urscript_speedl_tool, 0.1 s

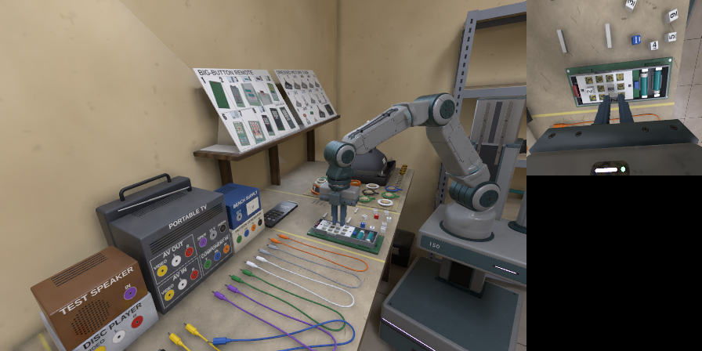R 205 417 676, 1 100 0, 81 0 -59, 14. Base. Camera 479, -3 33 94, 100 9 0

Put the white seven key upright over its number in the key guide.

speedl(in_tool([-0.016, -0.009, 0.004, 0.00, 0.00, 0.00]), a=5)
rq_move(227)
set_base([0.000, 0.000, 0.00])
